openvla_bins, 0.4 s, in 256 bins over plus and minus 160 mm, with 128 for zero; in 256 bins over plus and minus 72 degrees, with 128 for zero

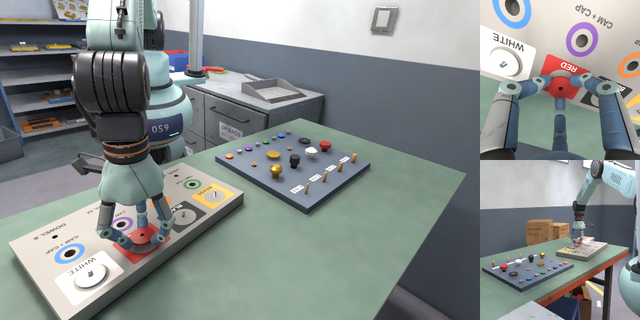R -166 125 453, -4 88 47, 70 -31 64, 33, tips 0 -24 146, 21 12 146, -22 13 146. Base. Camera 383, 4 -88 -47

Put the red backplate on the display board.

128 131 130 128 128 128 33 128 128 128 128 128 128 128 128 128 128 128 128
